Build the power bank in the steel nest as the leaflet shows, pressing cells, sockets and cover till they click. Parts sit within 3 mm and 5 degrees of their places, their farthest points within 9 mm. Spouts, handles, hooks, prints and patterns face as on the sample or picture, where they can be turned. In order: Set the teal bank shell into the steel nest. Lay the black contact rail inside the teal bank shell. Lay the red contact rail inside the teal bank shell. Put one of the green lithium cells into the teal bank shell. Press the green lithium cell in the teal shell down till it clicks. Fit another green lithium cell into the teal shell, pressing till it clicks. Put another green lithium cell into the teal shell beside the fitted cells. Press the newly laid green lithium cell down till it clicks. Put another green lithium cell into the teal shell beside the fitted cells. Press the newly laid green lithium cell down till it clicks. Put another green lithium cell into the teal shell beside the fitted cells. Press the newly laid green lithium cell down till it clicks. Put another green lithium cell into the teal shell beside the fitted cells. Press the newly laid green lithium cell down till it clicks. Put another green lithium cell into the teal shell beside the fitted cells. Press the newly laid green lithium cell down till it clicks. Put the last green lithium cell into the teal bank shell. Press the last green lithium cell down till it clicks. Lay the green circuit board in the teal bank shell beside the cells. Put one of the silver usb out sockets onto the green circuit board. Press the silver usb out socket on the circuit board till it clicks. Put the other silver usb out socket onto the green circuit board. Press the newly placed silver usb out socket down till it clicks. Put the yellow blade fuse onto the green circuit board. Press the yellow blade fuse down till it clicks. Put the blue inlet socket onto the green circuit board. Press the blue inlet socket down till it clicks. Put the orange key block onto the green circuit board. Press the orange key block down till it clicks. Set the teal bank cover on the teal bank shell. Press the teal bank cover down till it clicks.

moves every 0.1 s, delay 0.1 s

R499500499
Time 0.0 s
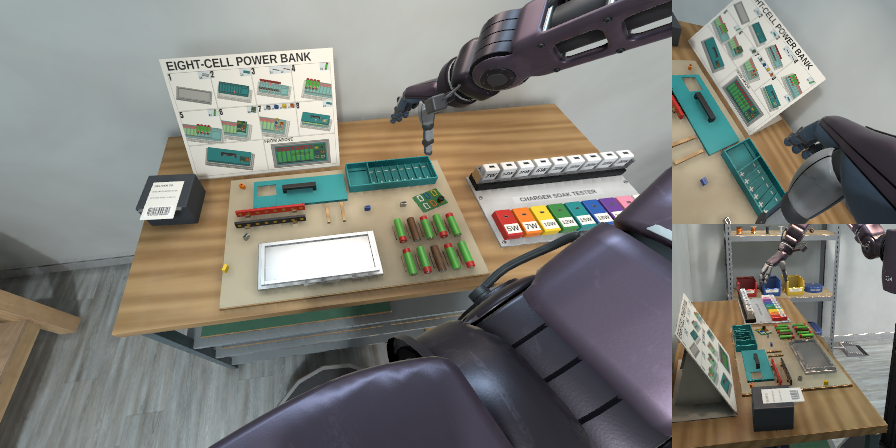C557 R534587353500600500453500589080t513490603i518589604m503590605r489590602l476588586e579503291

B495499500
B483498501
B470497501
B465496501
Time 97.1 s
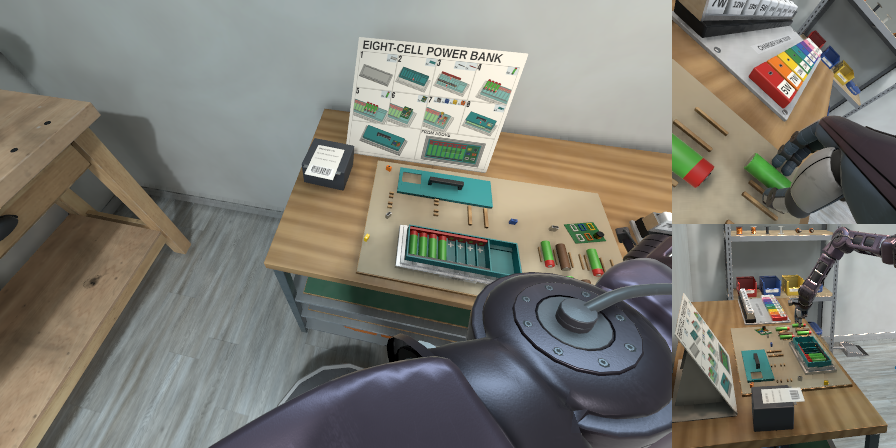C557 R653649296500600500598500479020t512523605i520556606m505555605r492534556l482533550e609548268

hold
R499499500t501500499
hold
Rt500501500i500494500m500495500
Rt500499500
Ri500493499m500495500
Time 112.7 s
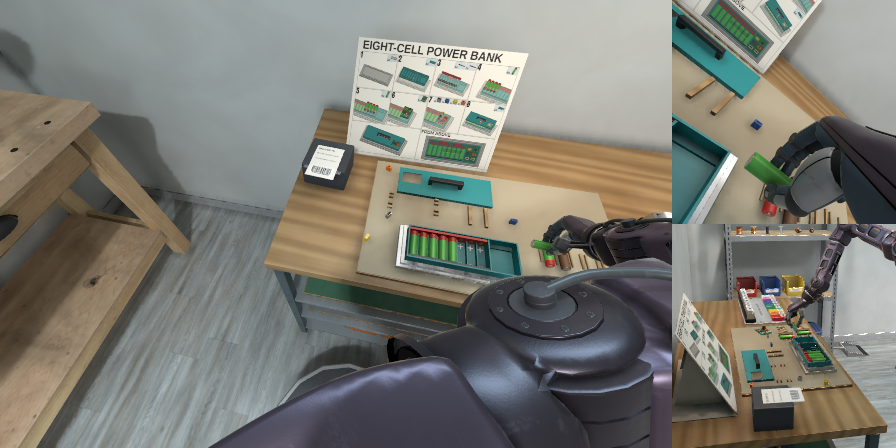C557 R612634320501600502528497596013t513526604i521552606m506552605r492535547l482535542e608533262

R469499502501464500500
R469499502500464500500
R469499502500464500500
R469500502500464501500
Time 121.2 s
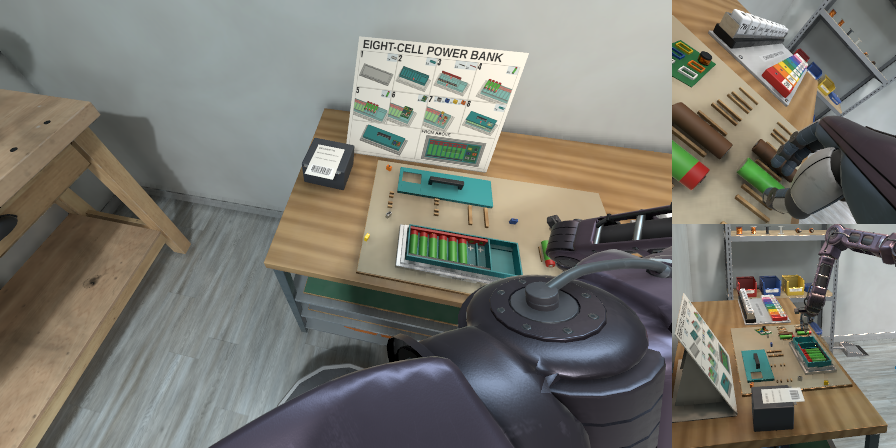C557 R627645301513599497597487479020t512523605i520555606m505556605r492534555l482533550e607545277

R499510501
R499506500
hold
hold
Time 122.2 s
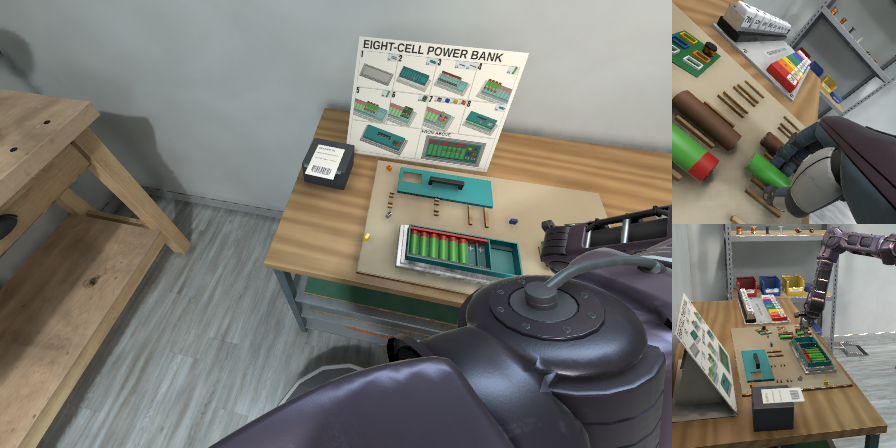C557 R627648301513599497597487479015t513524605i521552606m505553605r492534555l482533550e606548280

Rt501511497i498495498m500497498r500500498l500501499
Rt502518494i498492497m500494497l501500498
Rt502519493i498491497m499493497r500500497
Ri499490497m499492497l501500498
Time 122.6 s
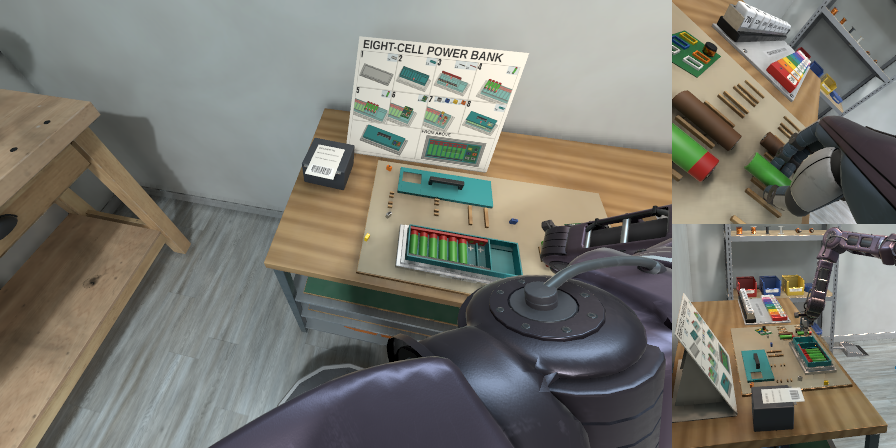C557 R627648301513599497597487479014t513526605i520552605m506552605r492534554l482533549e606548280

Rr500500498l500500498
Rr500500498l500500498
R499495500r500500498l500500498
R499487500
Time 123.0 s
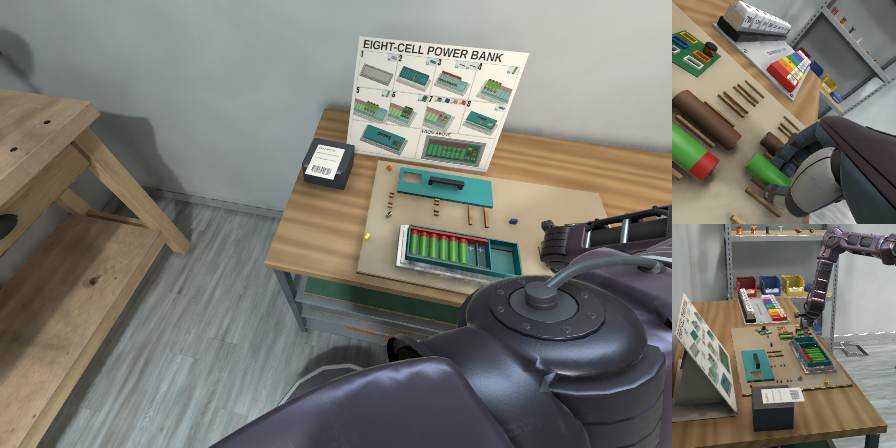C557 R627648301513599497597487479013t513526604i521551606m505552605r492534552l482533547e606548280

R497475501501496500500r500500498l500501498
R493463502501488500500
R487463503500479501500
R483475505500471501500r500501498l500501498
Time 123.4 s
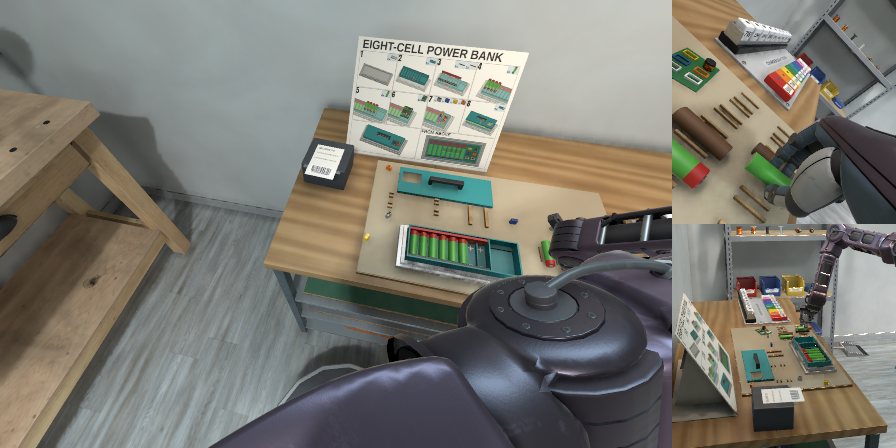C557 R626640302513599498598487486013t513526604i521551606m505552605r492533549l482534545e607541273

R480488508500466501500e501486483
R480495508500464501500
R480499508500464501500
R479500507500464501500r499501500
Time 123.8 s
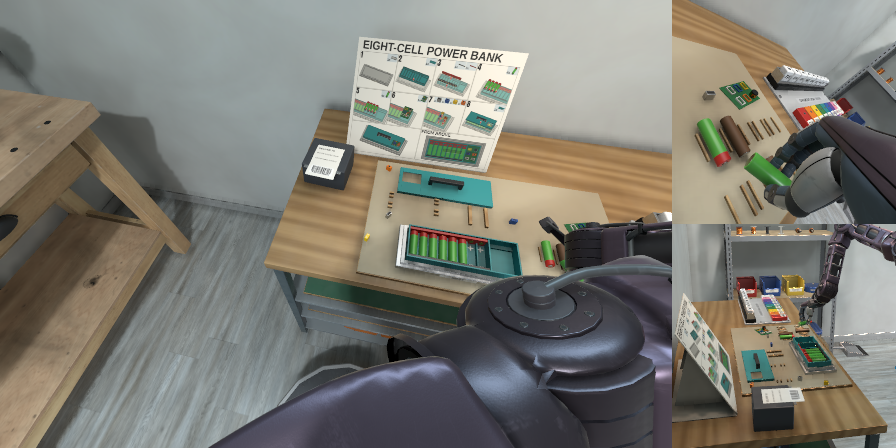C557 R619633305511599503595488529013t513526604i521551606m505552605r492534547l482535543e608535266

R479500508500464501500
R480499507499464501500
R480499508499464500500
R480499508500464500500
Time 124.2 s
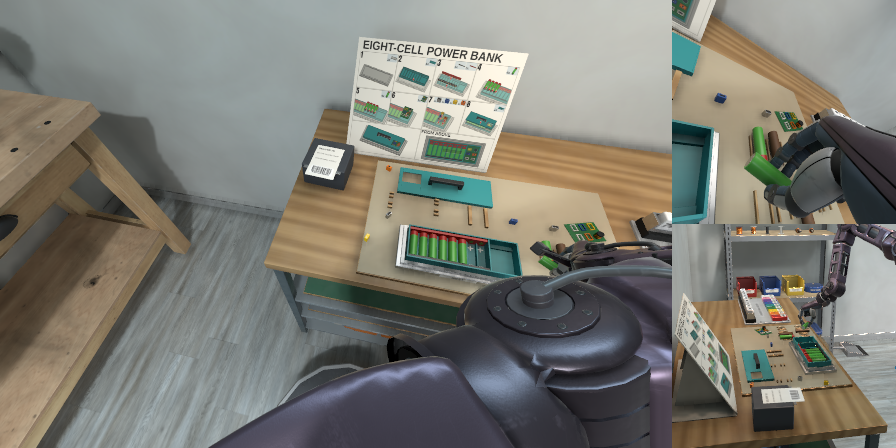C557 R610633308507600507565490575013t513526604i521551606m505552605r491535547l482535543e607531262

R480500508500464501500
R480499508499464501500
R480499508499464500500
R479499509500464500500
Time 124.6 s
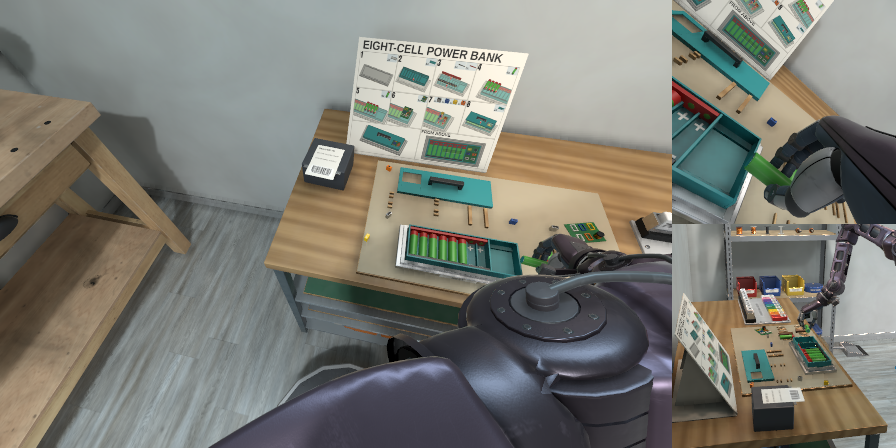C557 R604633311502600509528491596013t513526604i521551606m505552605r491535547l482535543e608532258

R479499509500464500500
R480499508499464500500
R481499508499465500500
R480500508499464500500
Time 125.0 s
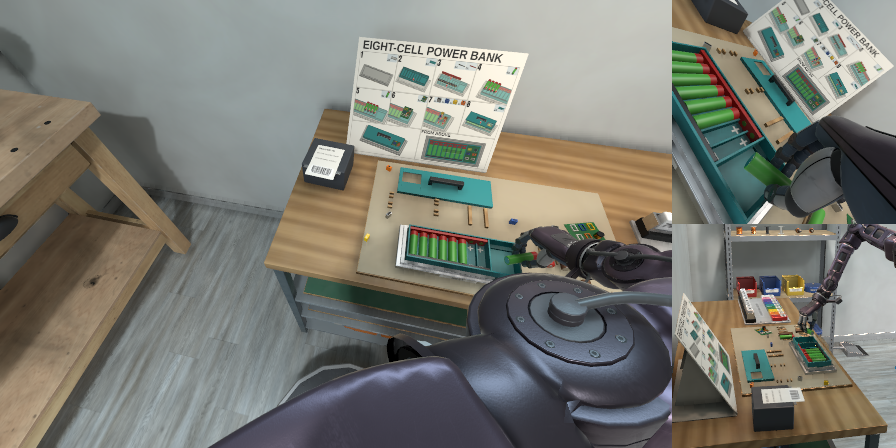C557 R596633314498600508479491597013t513526604i521551606m505552605r491535547l482535543e609539248

R479500508499464500500
R478499509499464499500e500536507
R478499509499464499500
R478499509499464499500
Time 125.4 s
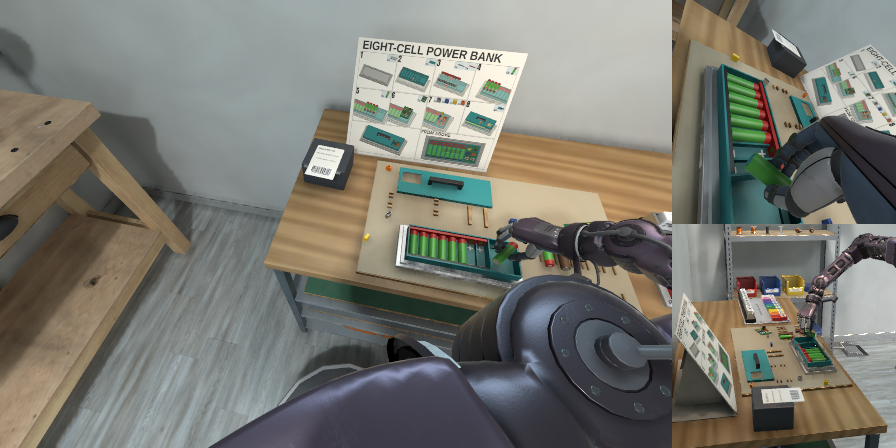C557 R588634317496600506435493576013t513526604i521551606m505552605r491535547l482535543e610557243

R479499508499465500500
R480500508499467500500
R484503506499473499500e499506530
R489509504500482499500
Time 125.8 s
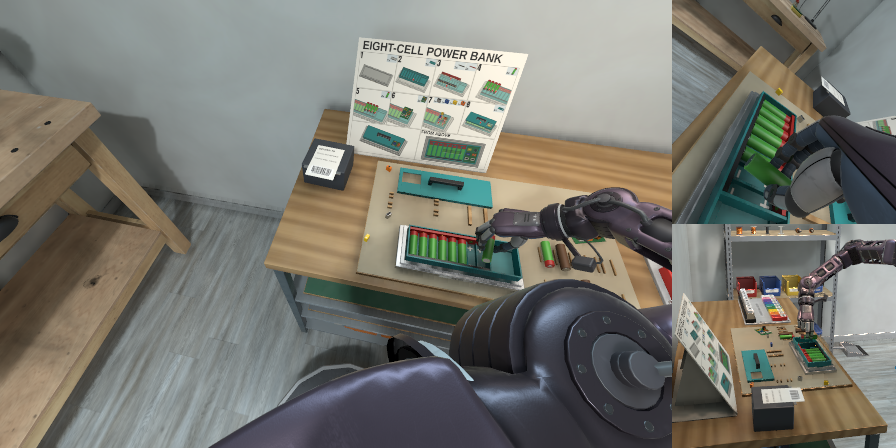C557 R581634320494600502408494538013t513526604i521551606m505552605r491535547l482535543e610561254

R494510502500491499500
R497506500
Ri497489496r500501499
hold
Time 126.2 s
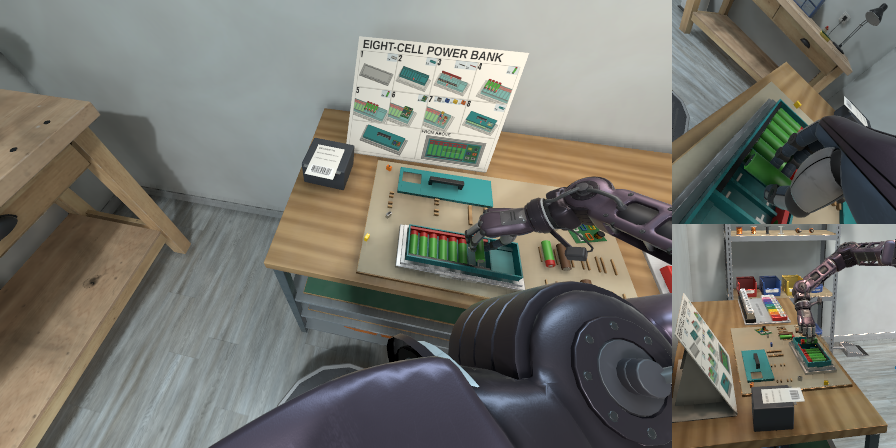C557 R578636321495600501402495521013t513526604i521551606m505552605r491535547l482535543e610563261

hold
R498504501500501500500
R498509501499502500500
R498511501
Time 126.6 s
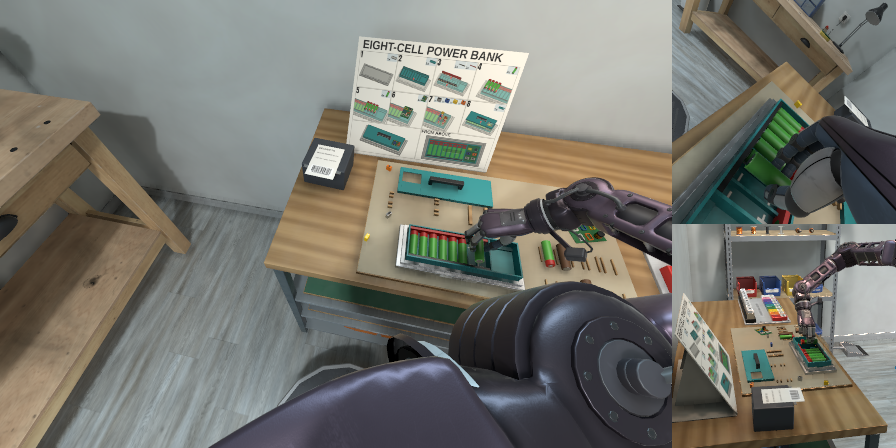C557 R578637321495600501402495521013t513526604i519552606m505552605r491536547l482535543e610563261

R498510500500501500500
R499507499
hold
hold
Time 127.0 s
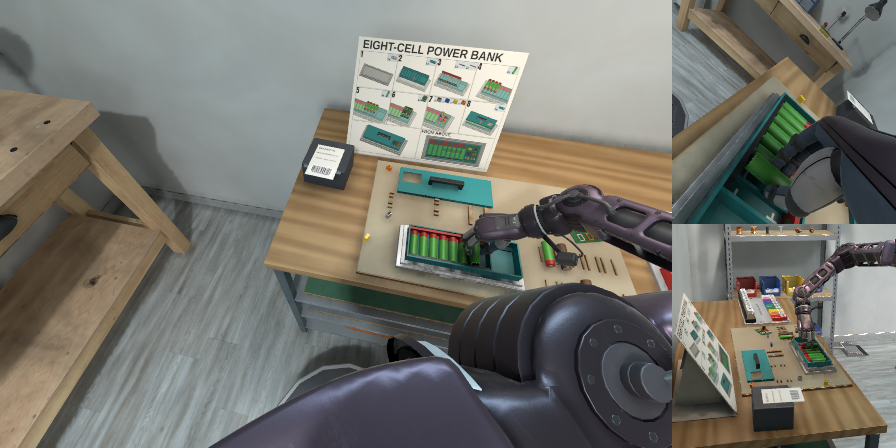C557 R578641321495600501403495523013t513526604i519552606m505552605r491536547l482535543e609564263

hold
Rt500509498i500495499m500496499
Rt500499500i500499500m500499500
Rt500498500i500502500m500502500
Rt500498500i499503500m500503500
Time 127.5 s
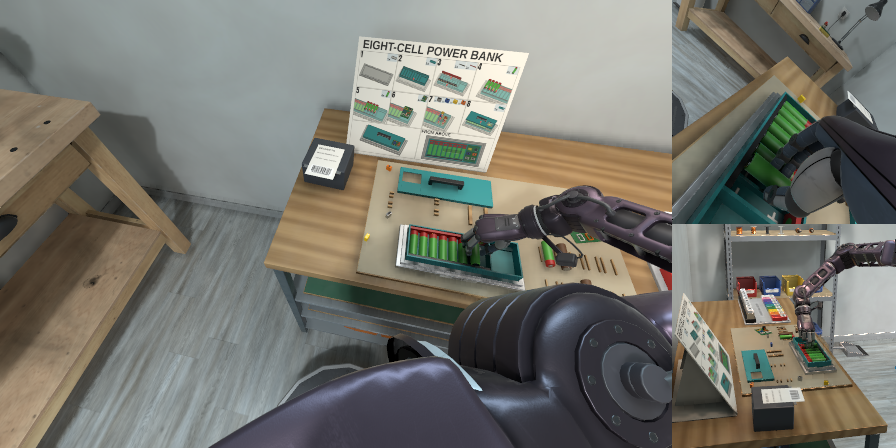C557 R578641321495600501403495523015t512524605i520552606m505552605r491536547l482535543e609564263

hold
Ri500502500m500501500r500500501l500500501
R499496500r500499502
R499490500500500499500
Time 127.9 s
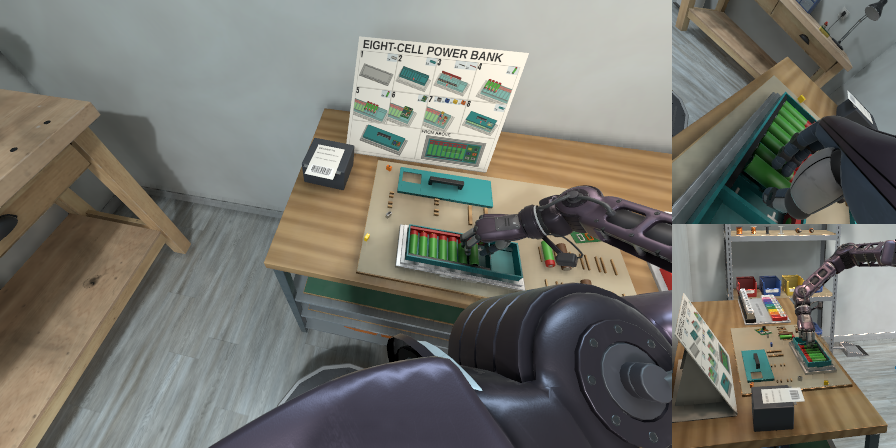C557 R578641321495600501403495523019t512523605i519555606m505555605r491536547l482535543e609564263

R501487499499500495500r500499504l500500502
R506490498497499488500l501499504
R508497498496498485500i501500500m500501500l500499503e501486506
R506505499497498488500r500500502
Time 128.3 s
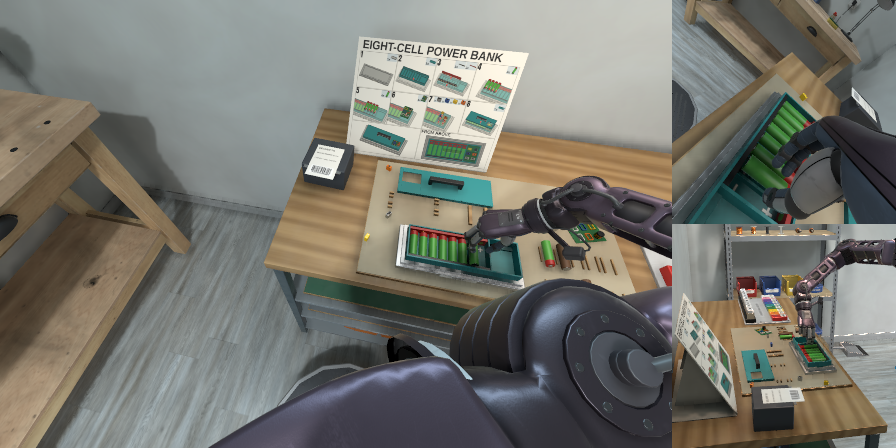C557 R580637321505600499403505522019t512523605i519555606m505555605r491535551l482534546e610560262

R503509500499499494500l501499503
R502511500r500500502
R502512500500500499500l501499502
R502514501r500500502l500500501
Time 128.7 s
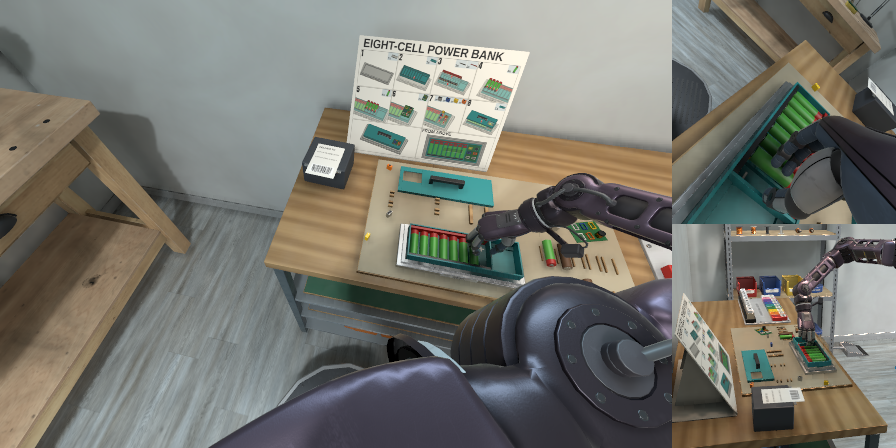C557 R582639321513599497403513521019t512523605i520554605m505556605r491534554l482533549e610558266

R502512500i500501500
R503512500i500503500
Rt501501500i500503501m501501501r500499501
Ri500503501
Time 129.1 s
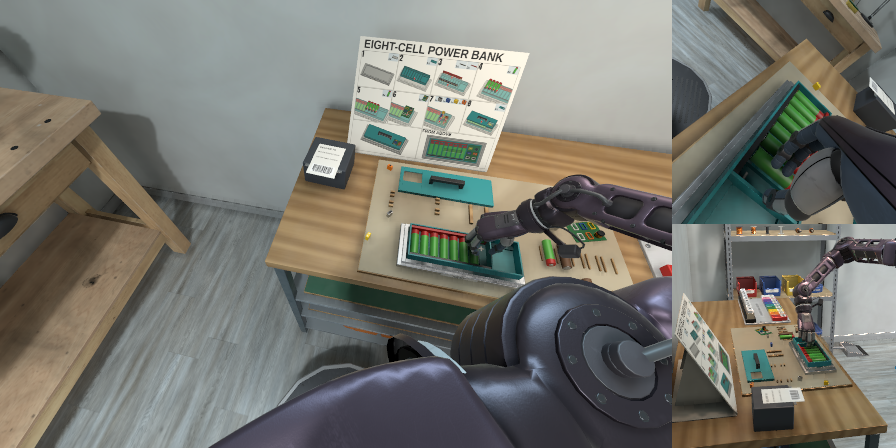C557 R582640322513599497403513521019t512522604i520554604m505555605r491534555l482533550e610558267

Rt501501500i500504501
R503510500t501502500i500504502
R503503500499501500500m500502501
R504494500499504500500i499504502
R508486501500513501500i499504502m500502501e502499483
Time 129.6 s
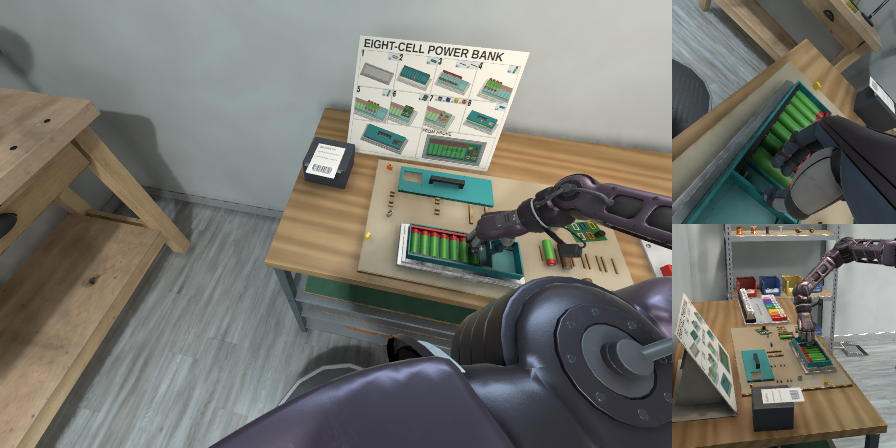C557 R582639321513599497403513522019t513524604i520556605m506555605r492533556l482533550e610557266

R511481501501524501500t500499500i500501500m500500499e503496473
R513485500502532502500i500498499m500500499
R515493500502535502500i501497499
R516498501502536503500
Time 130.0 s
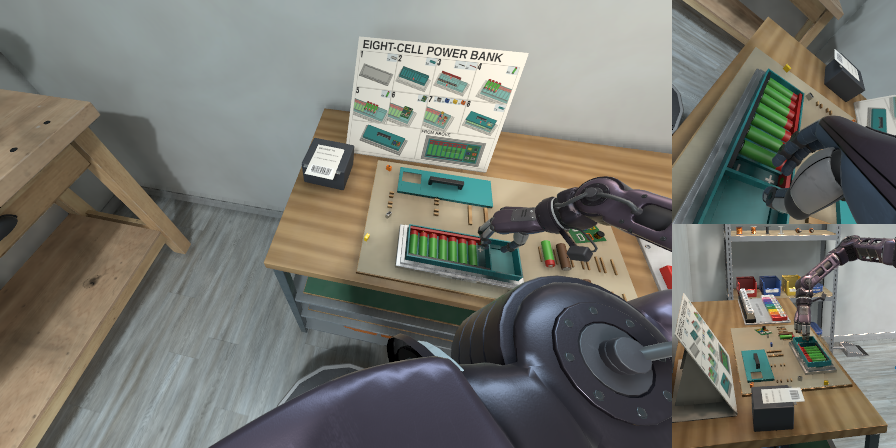C557 R587635321509599494416511553020t513523604i519557606m505556605r492533556l482533550e610557258

R516500502502536502500e500491486
R515501501502536502500
R515500501503534501500
R511500501502525501500
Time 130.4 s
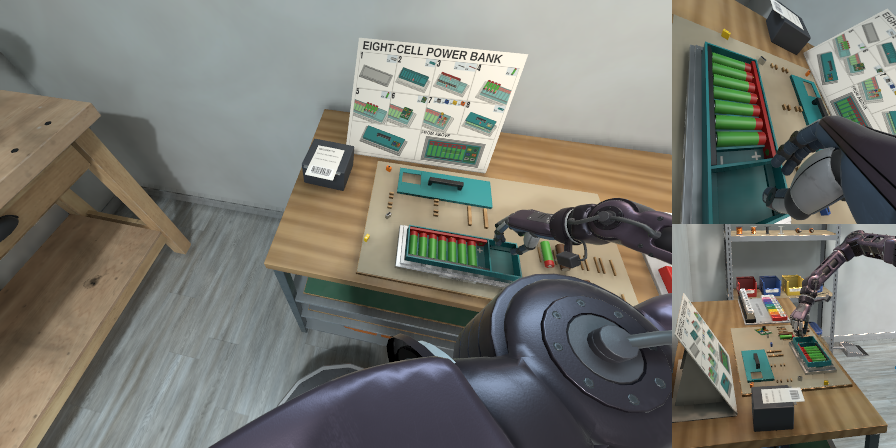C557 R593635321503600494451507587020t513523604i520555605m505556605r492533556l482533550e611553252

R505499501501515500500
R503498501501509500500e497477518
R503498501501508500500e493466533
R501500501501508500500
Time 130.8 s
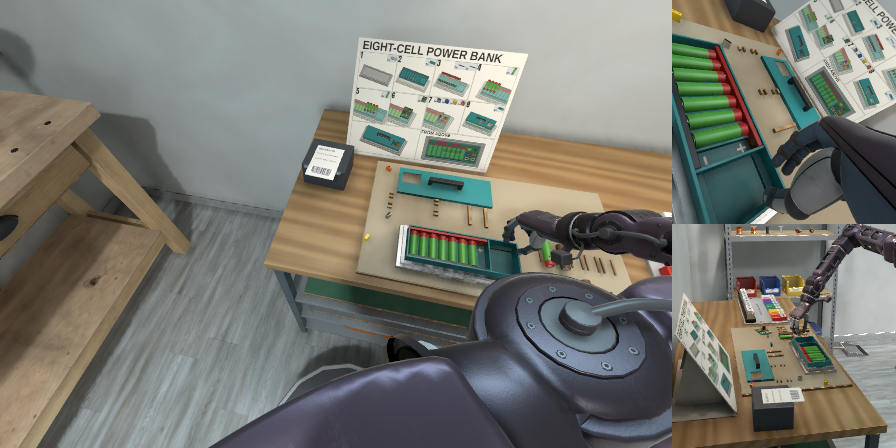C557 R596634322501600496470505595020t513523604i520555605m505556605r492533556l482533550e610543256

R499502500500507500500
R500503500500507500500e490484530
R502501499501508500500
R502500499501508500500
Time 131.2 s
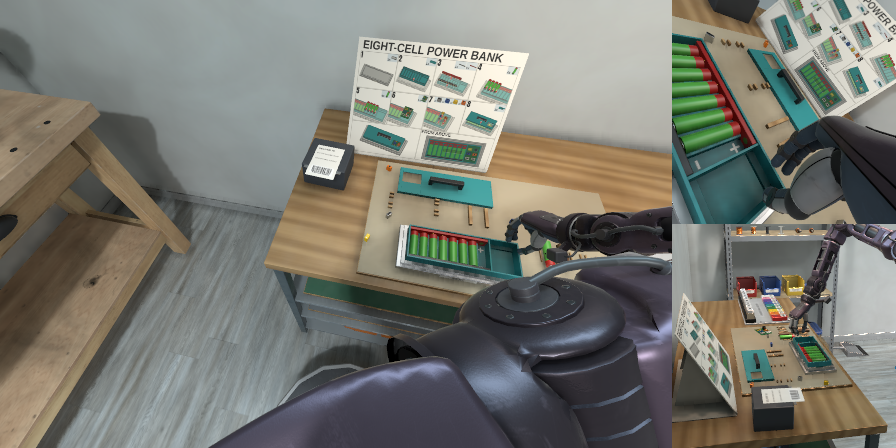C557 R597635322500600496480504598020t513523604i520555605m505556605r492533556l482533550e606531270

R505499500501514500500
R510500501502525500500e495496513
R514500501503533500500e496498511
R516500501503536499500e496500511
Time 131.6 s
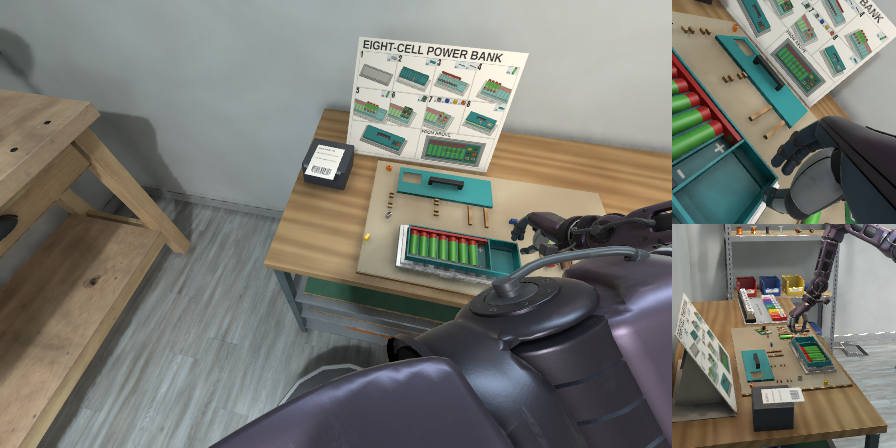C557 R600635322499600499505501600020t513523604i520555605m505556605r492533556l482533550e603528276

R516500500502536499500e495500513
R516500500502536498500e495502514
R515500500502537498500e495504515
R515500501502537498500
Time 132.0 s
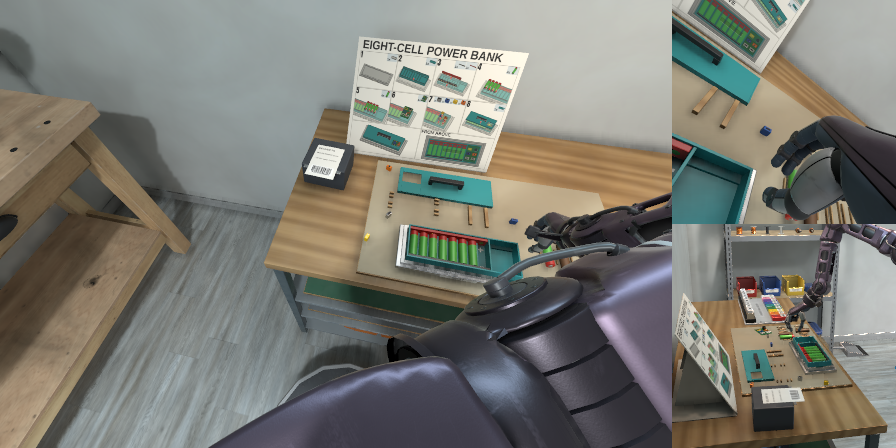C557 R607635323501600502552497586020t513523604i520555605m505556605r492533556l482533550e602528280

R515500501502537498500
R515500501502536497500
R515500501502536497500
R515500501501536497500
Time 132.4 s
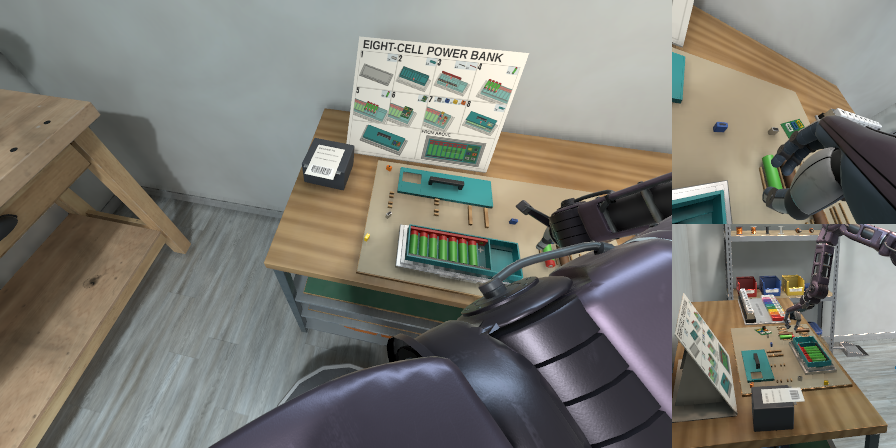C557 R614635323506600504586493550020t513523604i520555605m505556605r492533556l482533550e600530285

R515500502501537497500
R515500502500536496500
R513506501500533497500
R511515501500529497500
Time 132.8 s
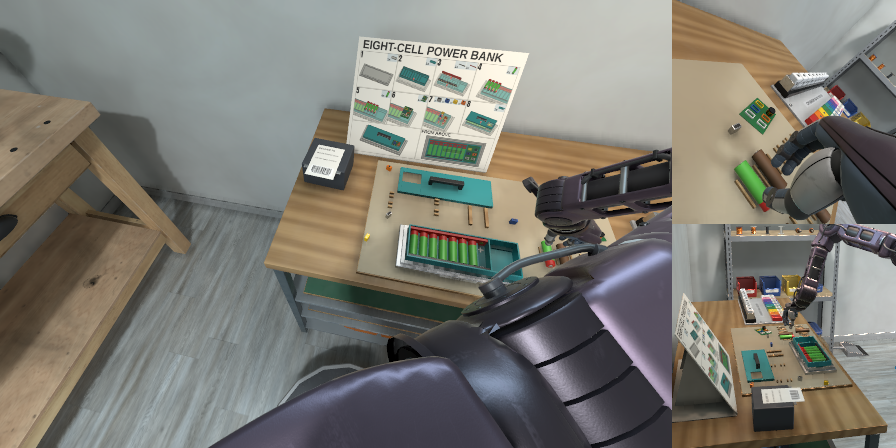C557 R621635324511599500599489503020t513523604i520555605m505556605r492533556l482533550e601536287

R507521501500521498500
R503521500
R500515499
R499507499500500500500
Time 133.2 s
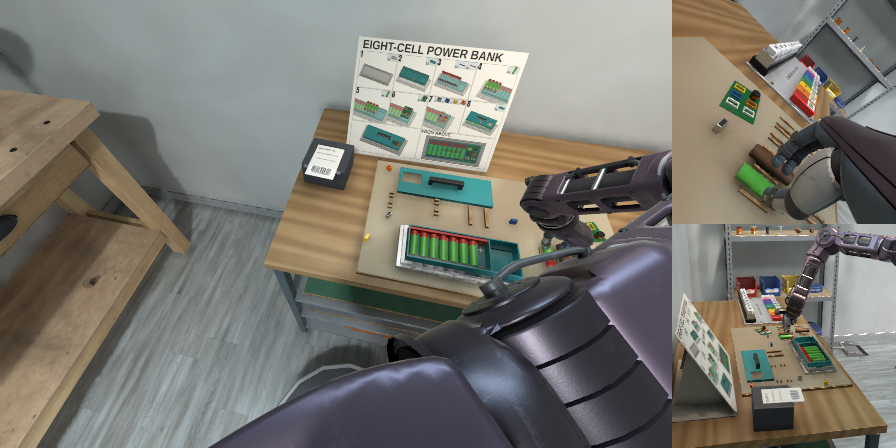C557 R623643324513599497597487479020t513523604i520555605m505556605r492533556l482533550e601547290

hold
hold
R499505500
R499510500
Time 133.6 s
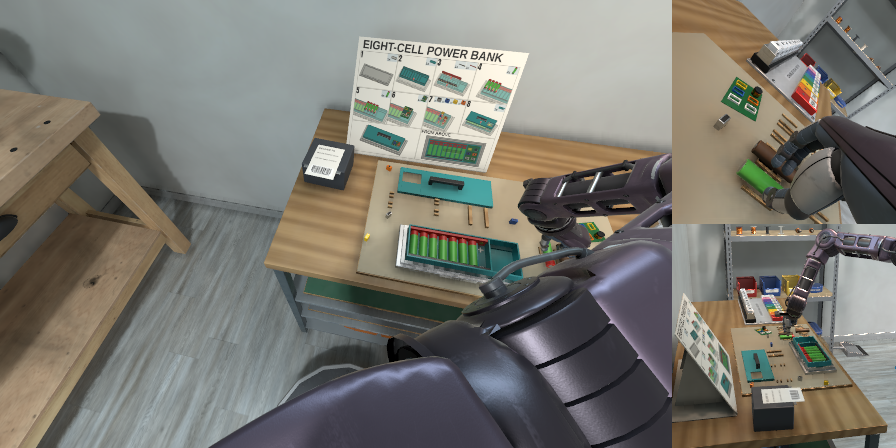C557 R623644324512599498597487479020t513523604i520555605m505556605r492533556l482533550e601549291

R499513499
R500511500
hold
R499502500
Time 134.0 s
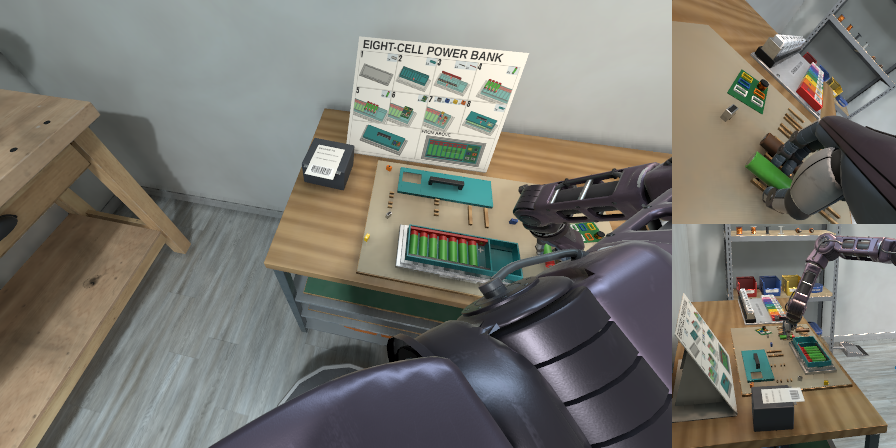C557 R623649324512599497597487479020t513523604i520555605m505556605r492533556l482533550e600553291

Rm500500501
hold
hold
Rt500499500i500494500m500495500
Rm500494500
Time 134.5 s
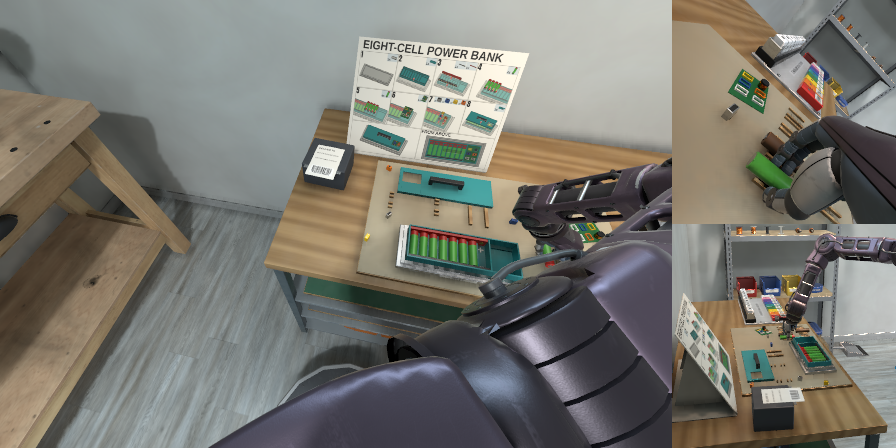C557 R624649324513599497597487479019t513523604i520555605m505555606r492533556l482533550e601553292

Ri500494500m500494500
Rt500503500i499498499m500498499
R498500500t501511497i499496498m499496497r500501498l500500499
Rt502518495i498494497m499493496r500500497l501500498
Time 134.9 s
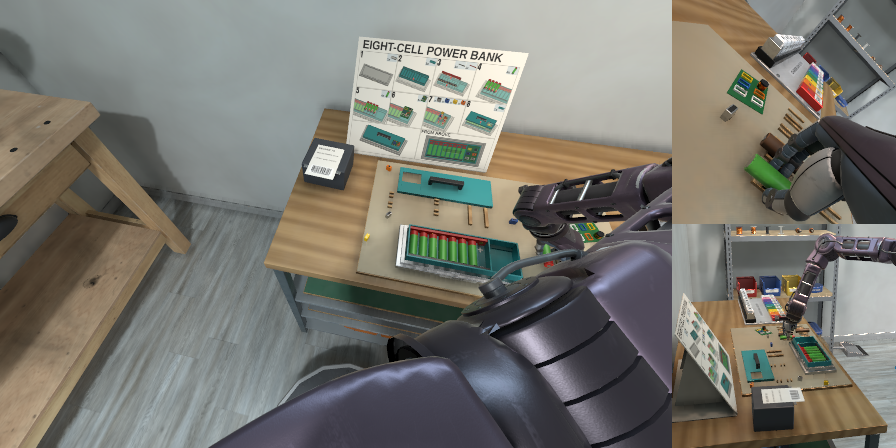C557 R624649324513599497597487479016t513523604i520551606m506553606r492534556l482533550e600553292

Rt502517495i498492497m499491496
Ri498490496m500489495r500500498l501500498
Ri499490497r500500498l500500498
Rr500500498
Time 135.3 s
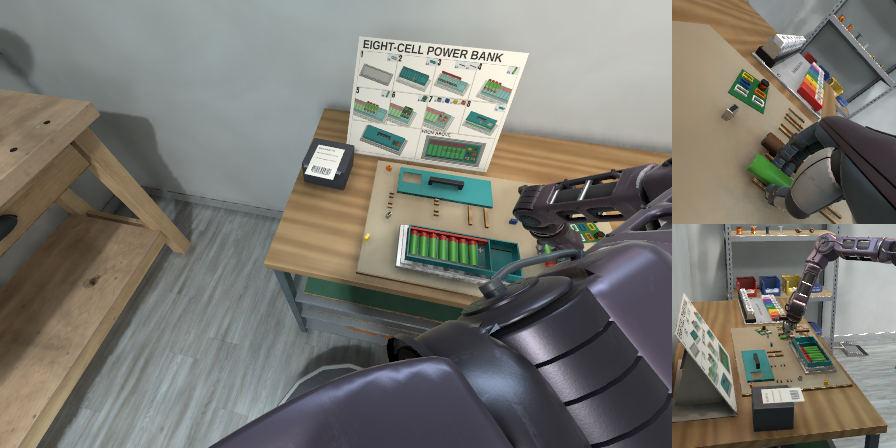C557 R623649324512599498597487479014t512526604i520552605m505554606r492534553l483533547e600553292

R499495500m499489495r500500498l500500498
R499487500
R497474500500496499500t501515495i498490497r500500498l500501498
R494463499500488500500
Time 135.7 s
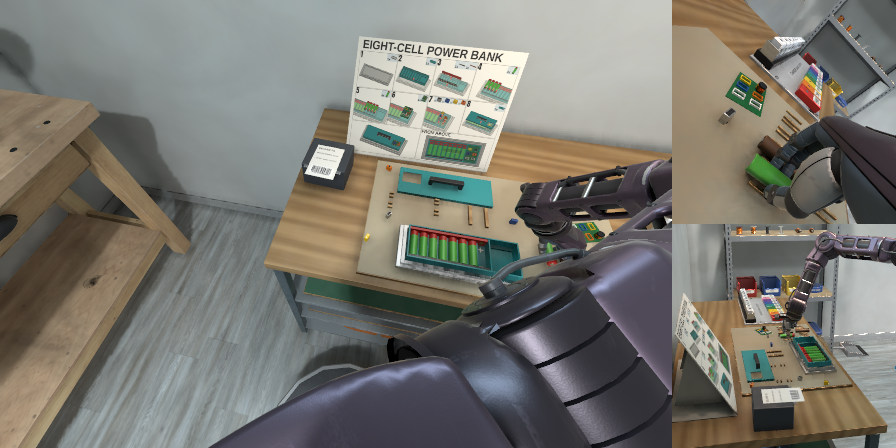C557 R623646324512599498597487479013t513526604i520551605m505551605r492534550l482533545e601551291

R490464498500479501500
R487475497500471502500t501517495i498491497m500492497r500501498l500501499
R484487498500466503500
R483495498499464503500
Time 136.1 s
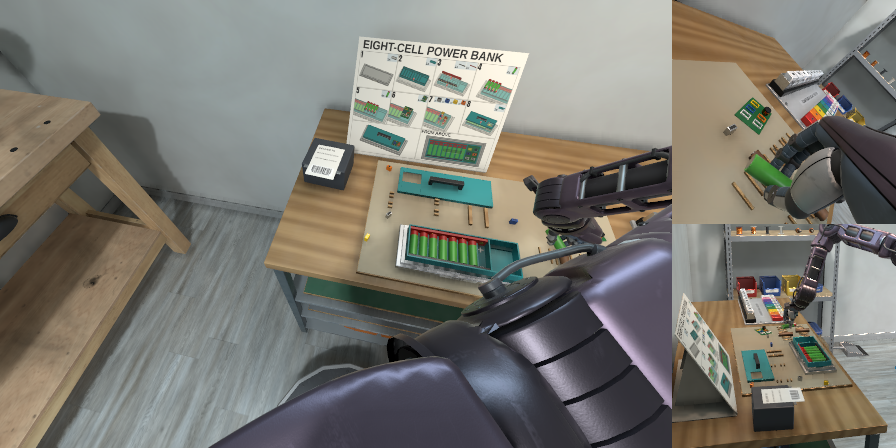C557 R619633324511599502598489516013t512525604i520550606m506551605r492534548l482534544e600534287

R483499498499464503500
R483500497499464503500e498487496
R483499498499464502500
R483499498498464502500t502517494r500501499l500501499
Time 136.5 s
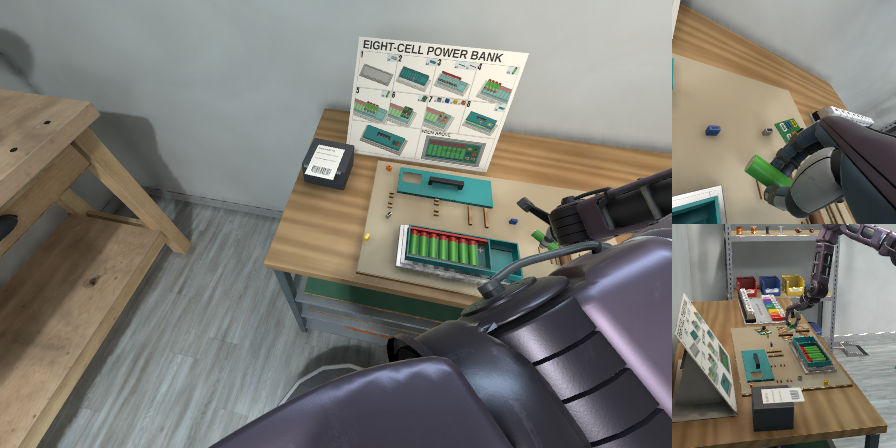C557 R612633323505600504579493562013t512525604i520551606m506552605r492534548l482535543e600528285

R483499499498464502500
R483499499498464502500e507499481
R483499499498463501500e509501478
R483499499498463501500e511505473
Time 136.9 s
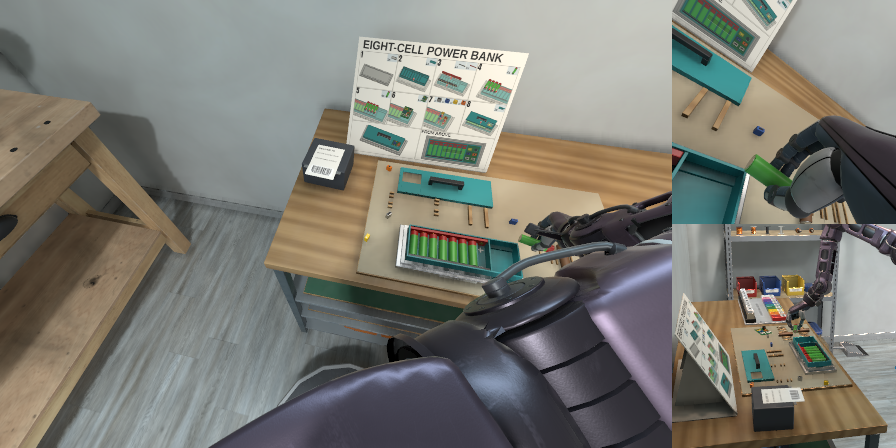C557 R606633322501600503546497589013t512525604i520551606m506552605r492535547l481535543e601527281

R483499499497464501500e511507473
R483499499497464501500e513513467
R483499499497464500500e514520462
R483500499498464499500e514531460
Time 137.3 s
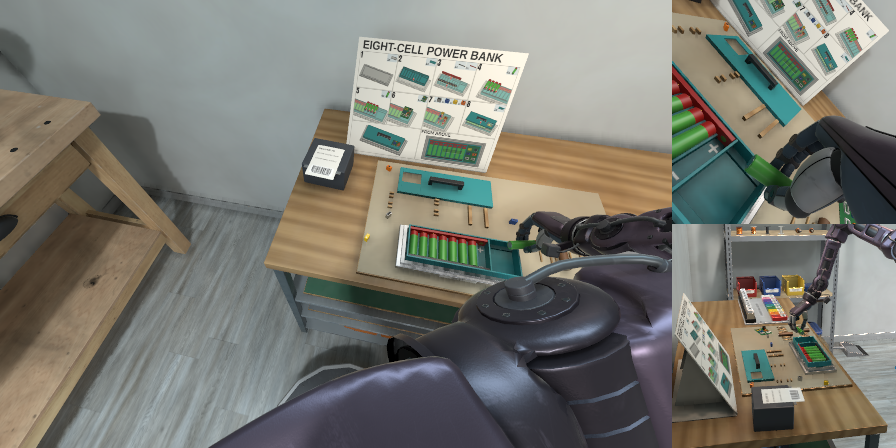C557 R600633322499600499497501600013t512525604i520551606m506552605r492535547l481536543e605529270

R483500499498464499500e512538460
R482499499497464499500e509542468
R481499499497464499500
R481499500498464499500
